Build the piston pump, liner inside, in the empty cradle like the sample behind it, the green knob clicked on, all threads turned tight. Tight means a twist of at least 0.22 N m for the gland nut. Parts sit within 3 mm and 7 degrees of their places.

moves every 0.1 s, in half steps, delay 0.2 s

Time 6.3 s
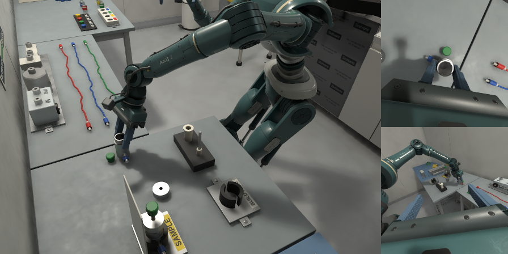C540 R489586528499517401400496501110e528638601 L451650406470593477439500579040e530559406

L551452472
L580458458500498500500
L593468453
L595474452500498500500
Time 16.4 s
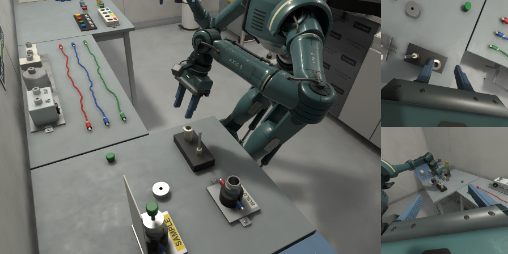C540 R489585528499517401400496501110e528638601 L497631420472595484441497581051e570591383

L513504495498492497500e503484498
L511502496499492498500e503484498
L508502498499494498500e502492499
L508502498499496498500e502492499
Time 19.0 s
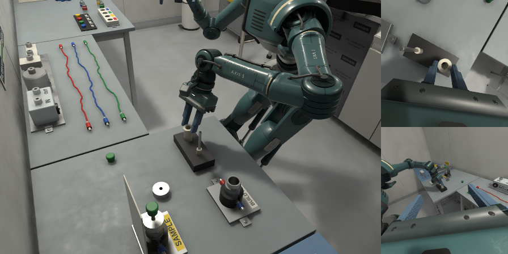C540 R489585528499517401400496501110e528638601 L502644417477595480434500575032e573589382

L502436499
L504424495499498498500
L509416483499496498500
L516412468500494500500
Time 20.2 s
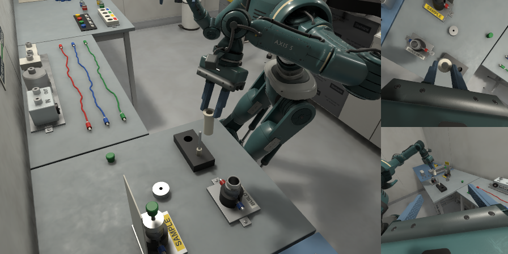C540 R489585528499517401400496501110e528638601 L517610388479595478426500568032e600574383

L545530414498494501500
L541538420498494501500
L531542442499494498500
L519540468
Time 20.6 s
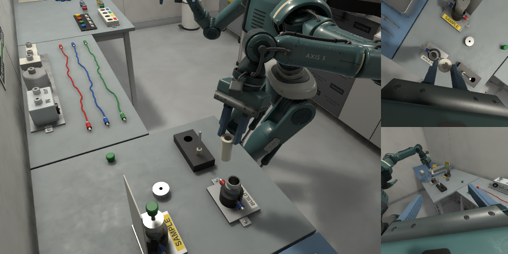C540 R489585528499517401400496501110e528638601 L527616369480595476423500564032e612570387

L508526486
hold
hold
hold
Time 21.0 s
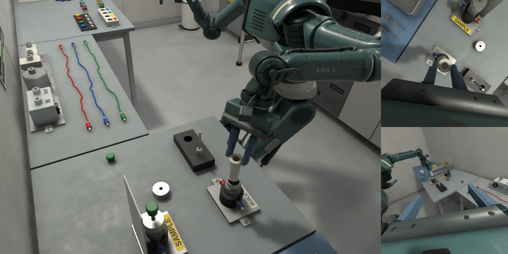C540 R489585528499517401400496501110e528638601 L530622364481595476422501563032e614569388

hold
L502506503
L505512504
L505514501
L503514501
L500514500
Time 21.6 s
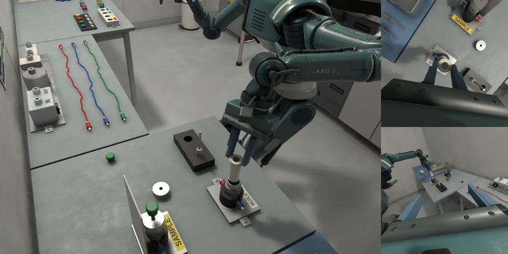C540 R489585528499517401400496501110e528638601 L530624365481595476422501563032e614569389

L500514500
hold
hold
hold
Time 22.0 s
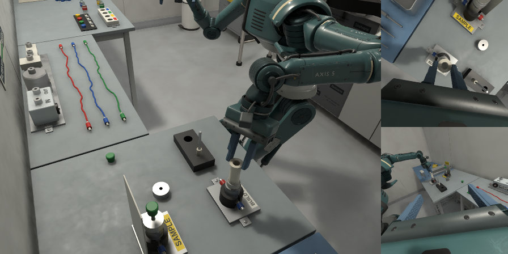C540 R489585528499517401400496501110e528638601 L530627365481595476422501563032e614569389

L500520500
L500542500
L500552500
L501550502
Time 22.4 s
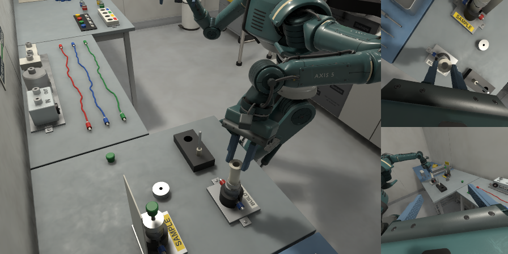C540 R489585528499517401400496501110e528638601 L530630365481595476422501563032e614569388

L499542503
L499530503
L500516500
hold
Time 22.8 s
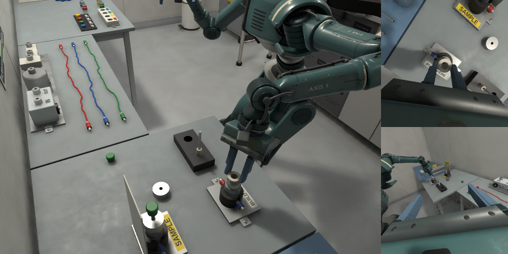C540 R489585528499517401400496501110e528638601 L530640365481595476422501563032e612569388

hold
hold
L498502501500500500511
L499496503
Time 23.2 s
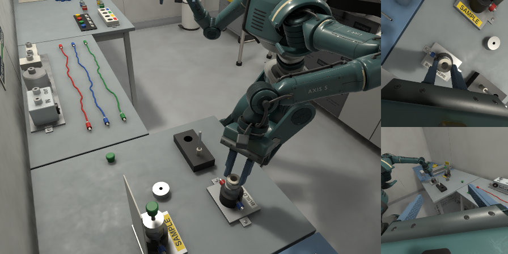C540 R489585528499517401400496501110e528638601 L530640365481595476422500563032e612569388

L494474510e500508500
L489452520
L473446546500502500500
L460450570502504499500
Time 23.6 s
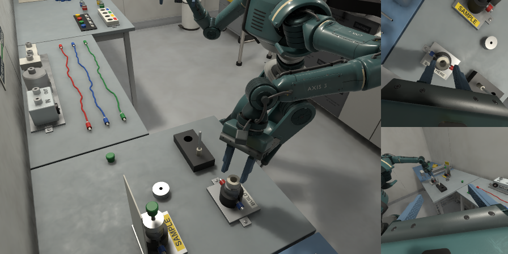C540 R489585528499517401400496501110e528638601 L529635367481595475422500563043e613570388

L449458583
L448466589501502502500
L449474590501504502500
L449480588
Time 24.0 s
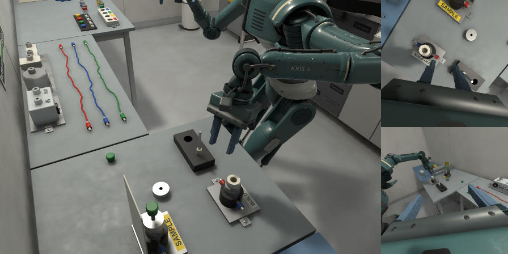C540 R489585528499517401400496501110e528638601 L519626384480595476424500564043e604573384

L458494571500502500500
L469506550500502500500
L485506525
hold
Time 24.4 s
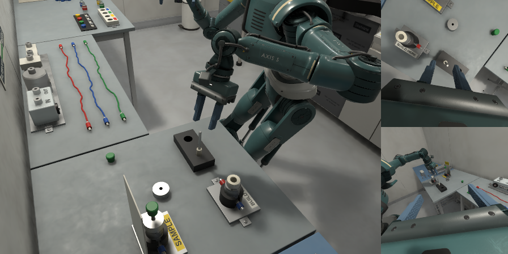C540 R489586528499517401400496501110e528638601 L510624399480595476425500566043e589578381

L500500500
hold
L500504500500500500485
L502522499
L502540499
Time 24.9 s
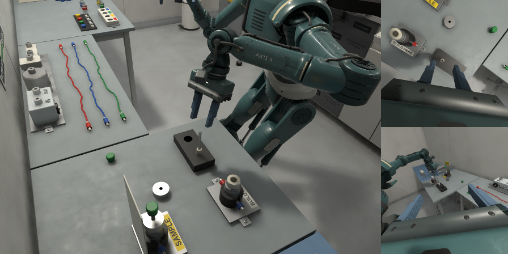C540 R489585528499517401400496501110e528638601 L510624401479595477425500566043e588579381

L502548499
L500548500
L500546500
L500538500
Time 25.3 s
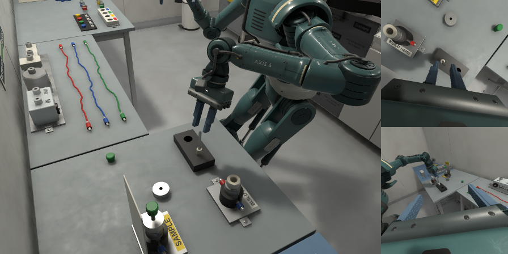C540 R489585528499517401400496501110e528638601 L510632400480595477425500566028e589579381

L500522500
hold
hold
hold
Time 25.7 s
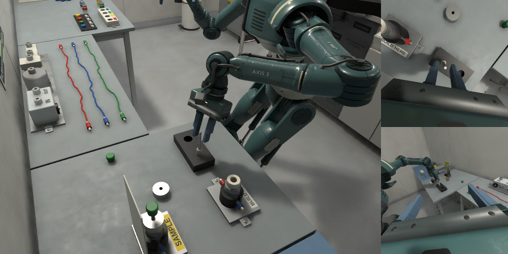C540 R489585528499517401400496501110e528638601 L510639400480595477425500566028e588579381

L500500500500502500472
hold
hold
hold
hold
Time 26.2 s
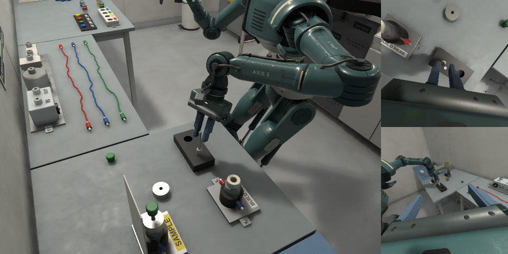C540 R489585528499517401400496501110e528638601 L510639400479595477426500567013e589579381

hold
L500488500
L500466500
L503446494500498500500
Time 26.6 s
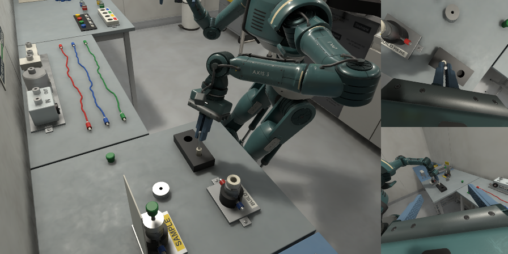C540 R489585528499517401400496501110e528638601 L510639400479595477425500567007e589579381

L509436483
L520438463500496500500
L536444439500494500500e553484508
L547452422500492500500e564484514
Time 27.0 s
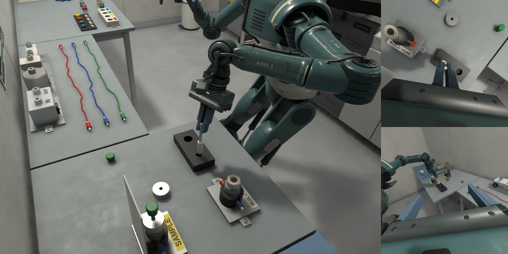C540 R489585528499517401400496501110e528638601 L511627398480595477425500566007e593577382

L549460413500490500500e563480517
L548468412500490500500e559478519
L551474412500492500500e551482519
L547484422497492499500e542488517
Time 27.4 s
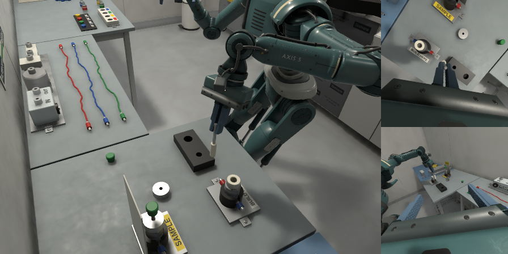C540 R489585528499517401400496501110e528638601 L521617381481595476421500561007e607572385

L536498439e530496512
L522506462500496500500e516498507
L507504484500498500500
hold
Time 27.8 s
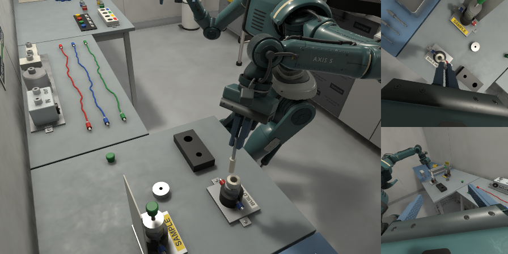C540 R489585528499517401400496501110e528638601 L530615366482595475418500557007e614571388

hold
hold
L500506500
L499512498
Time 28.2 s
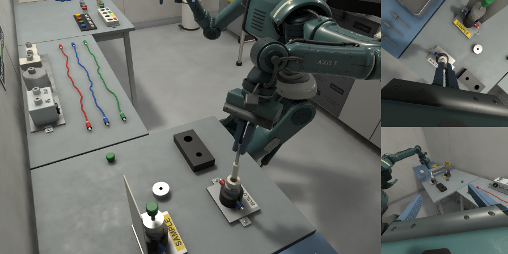C540 R489585528499517401400496501110e528638601 L530616365483595474418500557007e614571388

L499516498
L500516500
L500518500
L500516500
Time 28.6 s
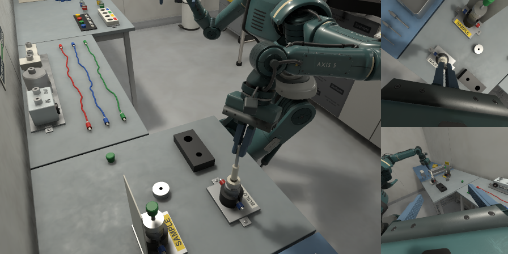C540 R489585528499517401400496501110e528638601 L530618365483595475418500557007e614571388

L500514500
hold
hold
hold
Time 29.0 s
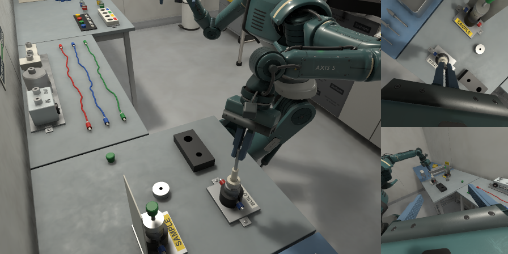C540 R489585528499517401400496501110e528638601 L530621365483595474417500557007e614570388

L500522500
L500542500
L498554501
L498556501
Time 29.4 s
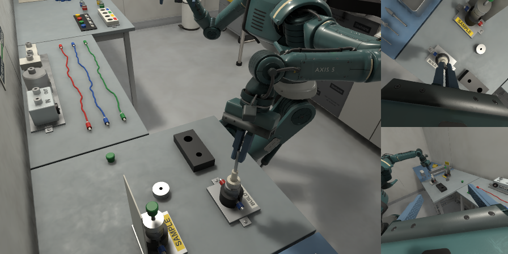C540 R489585528499517401400496501110e528638601 L530624365482595474417500556007e614570388

L500550500
L500542500
L500534500
L498528501
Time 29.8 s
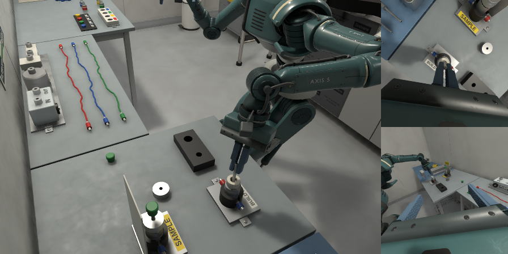C540 R489585528499517401400496501110e528638601 L530634365482595474417500556007e613570388

L498518501
L500514500
hold
hold
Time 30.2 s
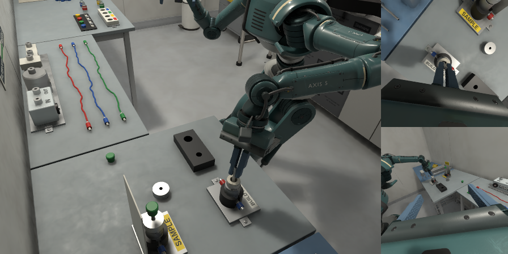C540 R489585528499517401400496501110e528638601 L530636365482595474417500556007e613570388

L500508500502500499540
L500500500502500499540
L498498501502502499540
L498492501500502500540
L500476500500500500537e505504501
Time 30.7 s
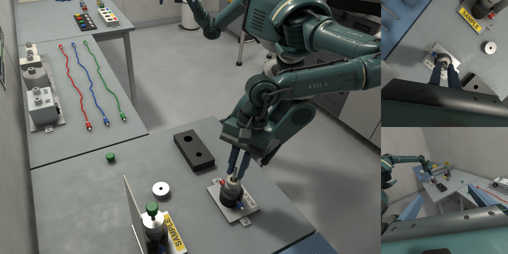C540 R489586528499517401400496501110e528638601 L530636365483595475418500557026e613570388

L500454500500496500500e505506501
L491440501502484499500e490508494
L479440503505466497500
L456468505508444498500
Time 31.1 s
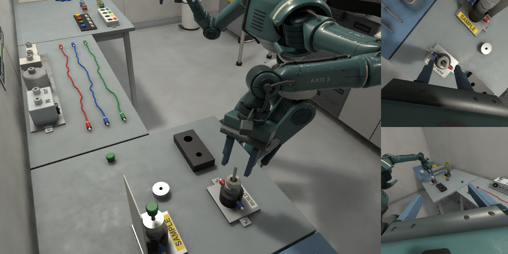C540 R489585528499517401400496501110e528638601 L529627365484595474415500553059e612571387

L437500507510426497500
L432522507512416497500
L436530510512416500500
L442532508511416503500
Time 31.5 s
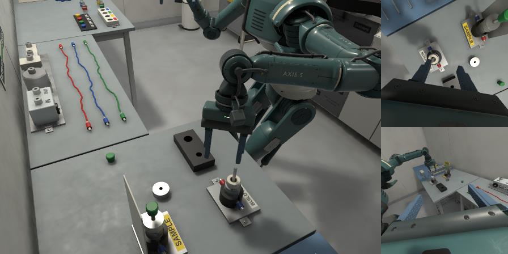C540 R489585528498517401400496501110e528638601 L518625366499597477400500505063e593577382

L443532510511416503500
L443534510510416506500
L443538510510416508500
L444540507508416509500e445516509
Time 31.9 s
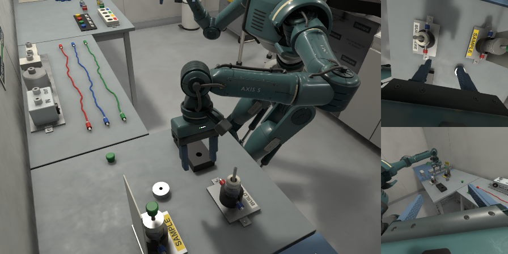C540 R489585528498517401400496501110e528638601 L505632368508599488417500445063e575584382

L442540508506416510500
L438542509504418511500
L440548508504420511500
L449548504502432511500
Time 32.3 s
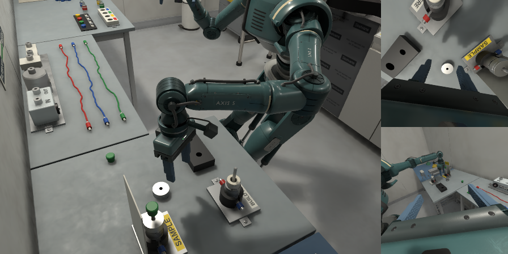C540 R489585528498517401400496501110e528638601 L492640370505600498465500406063e563589384

L463540503500450507500
L480522502500474504500
hold
hold
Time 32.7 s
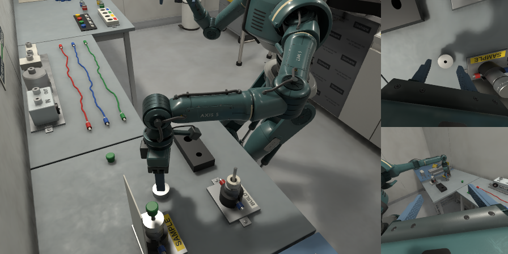C540 R489586528499517401400496501110e528638601 L484649371500600500503500400063e557593387

L500500500
L499504498
L498516497
L494530494
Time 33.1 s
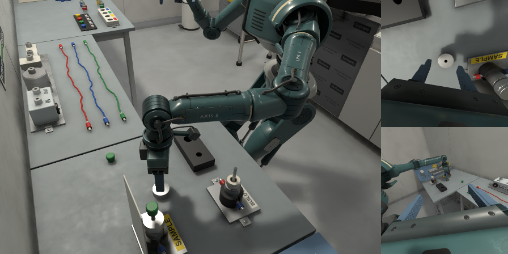C540 R489585528499517401400496501110e528638601 L484649370500600500503500400063e557593387

L494540494
L497544495
L499538498
L500532500
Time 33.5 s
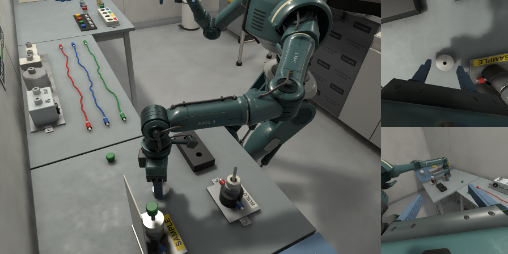C540 R489585528499517401400496501110e528638601 L483657369500600500503500400063e555595388

L500518500
hold
hold
L500500500500500500460
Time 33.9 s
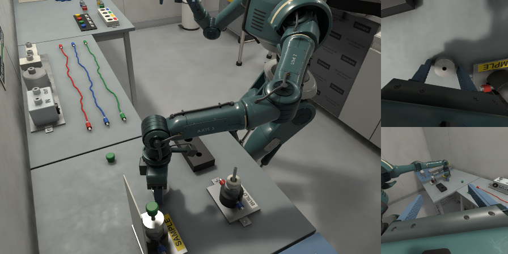C540 R489585528499517401400496501110e528638601 L483661369500600500503500400063e555597388

L500500500500500500460
L500500500500500500460
L500500500500500500460
L500500500500500500490
L500500500500500500490
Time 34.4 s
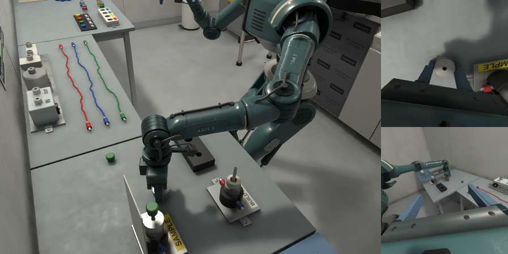C540 R489585528499517401400496501110e528638601 L483661369500600500503500400046e555597388

L502496499500498500490
L504476500500488500500
L511454498500474500500
L526444497500452500500
L540444497500430500500
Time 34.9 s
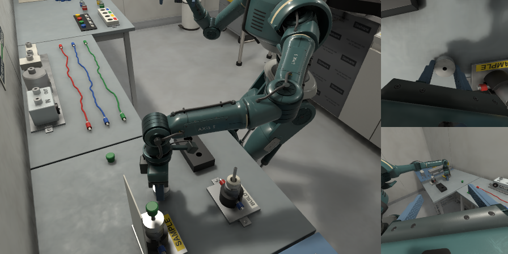C540 R489586528499517401400496501110e528638601 L484656369500600500512500401045e556595387

L546448496500420500500
L546452496500418500500
L546458496500418500500e547470486
L545460494500416500500
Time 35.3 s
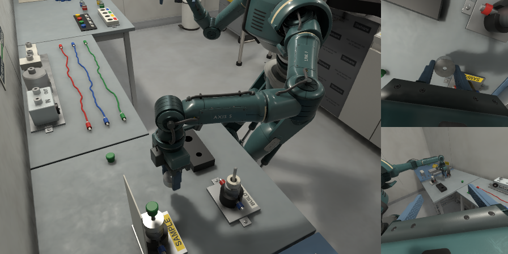C540 R489585528499517401400496501110e528638601 L493645368500600499563500423045e567590383

L544462495502416499500
L544464495502418499500
L545466497500418500500
L546464496500416500500
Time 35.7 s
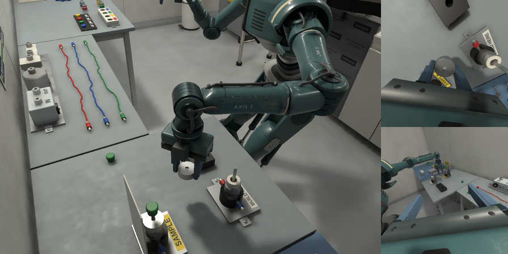C540 R489585528499517401400496501110e528638601 L503637367500600500597500474045e576585382

L546464496500416500500
L548466495500418500500
L550468494501418502500
L553468495501418502500
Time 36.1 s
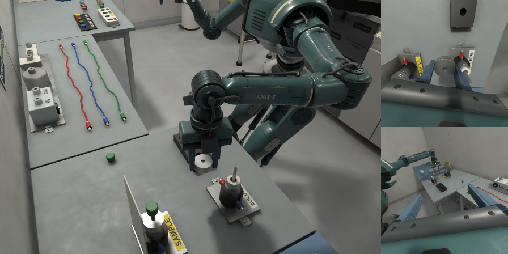C540 R489585528499517401400496501110e528638601 L513629366500600499594500535045e586580381

L559470493500418500500
L561476494500420500500e557478511
L551496496500434500500e546484510
L535512496500452500500
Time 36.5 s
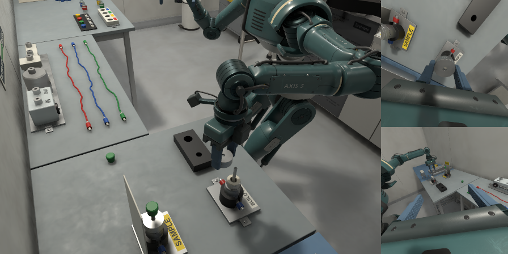C540 R489585528499517401400496501110e528638601 L526623365500600499556501583045e598574383

L518512499502474499500
hold
L500500500
hold
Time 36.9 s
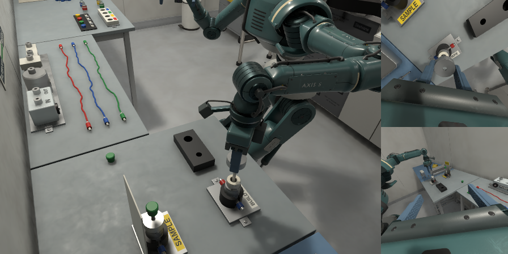C540 R489585528499517401400496501110e528638601 L530625365500600500536500593045e603572384

hold
L501506497
L501514495
L500524496
L499528498
L500524500
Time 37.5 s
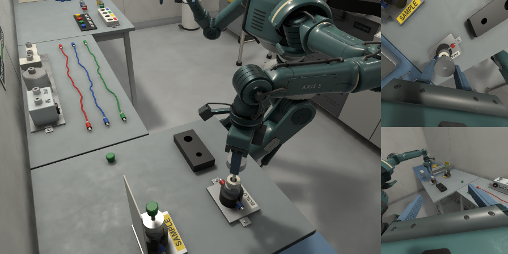C540 R489585528499517401400496501110e528638601 L530627364500600500536500593045e602572384

L500516500
L500512500
L500510500
L500506500
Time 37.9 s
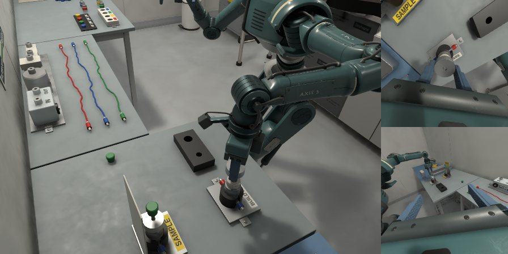C540 R489585528499517401400496501110e528638601 L530632364500600500536500593045e602572384

hold
hold
hold
L500512500
L500526500
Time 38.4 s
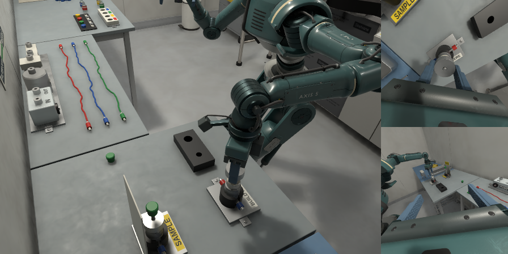C540 R489585528499517401400496501110e528638601 L530634364500600500536500593045e602572384

L500530500
L500526500
L500520500
L500514500500508500500
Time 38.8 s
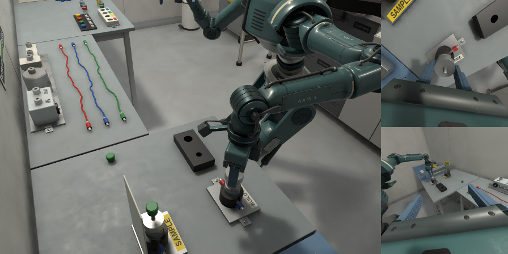C540 R489585528499517401400496501110e528638601 L530639364500600500536500593045e601572384

L498508501500544500500
L498506501500582500500
L498506501500602500500
L498506501500608500500
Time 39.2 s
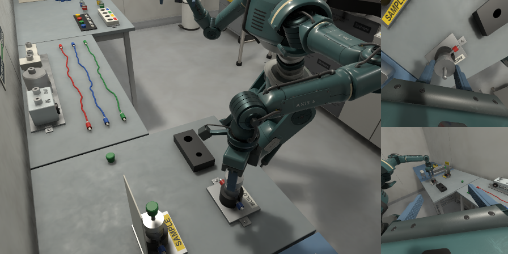C540 R489585528499517401400496501110e528638601 L531641364500600500555500583045e601572384

L499506503499608498500
L499506503499608498500
L499506503502608499500e502510499
L500506504501606497500
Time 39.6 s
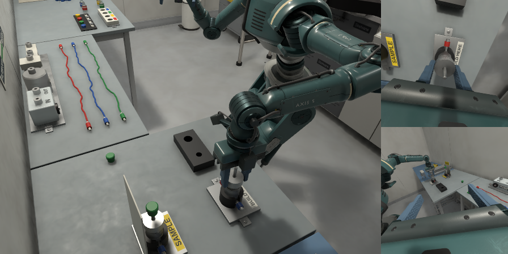C540 R489586528499517401400496501110e528638601 L530641364500600499598500520045e601572384

L500506504501606497500
L502506503501608497500
L502506503501608497500
L504506502501608497500
